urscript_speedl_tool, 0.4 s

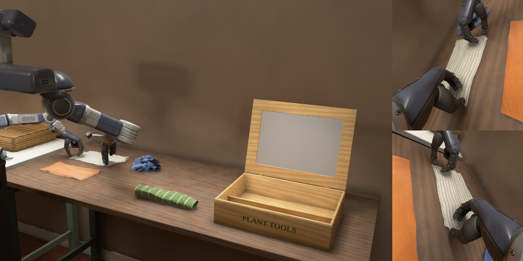R -450 695 1993, 0 100 -1, -31 1 95, 25, tips 15 27 124, 23 67 126, 6 67 125, -10 40 66, -22 39 60. L -644 694 2100, 4 100 2, -95 5 -30, 25, tips 15 -27 124, 23 -67 125, 6 -67 125, -10 -40 66, -22 -39 60. Base. Camera 1538, 1 25 97, 100 -2 0

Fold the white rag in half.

speedl(in_tool([0.000, 0.002, 0.019, 0.00, 0.00, 0.00]), a=5) # right
rq_move(188) # right
set_thumb([0.000, 0.000, 0.000]) # right
set_index([0.000, 0.000, 0.000]) # right
set_middle([0.000, 0.000, 0.000]) # right
set_ring([0.000, 0.000, 0.000]) # right
set_little([0.000, 0.000, 0.000]) # right
speedl(in_tool([0.001, 0.002, 0.019, 0.08, 0.00, 0.00]), a=5) # left
rq_move(188) # left
set_thumb([0.000, 0.000, 0.000]) # left
set_index([0.000, 0.000, 0.000]) # left
set_middle([0.000, 0.000, 0.000]) # left
set_ring([0.000, 0.000, 0.000]) # left
set_little([0.000, 0.000, 0.000]) # left
set_base([0.000, 0.000, 0.000])
